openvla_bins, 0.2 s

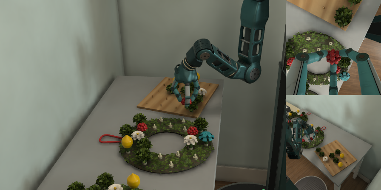R 179 21 1517, 6 89 46, 86 19 -47, 36, tips 0 -26 151, 23 13 152, -23 13 152. Base. Camera 1695, -7 -89 -45

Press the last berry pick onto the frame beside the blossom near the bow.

129 145 94 127 122 125 36 128 128 128 128 128 128 128 128 128 128 128 128
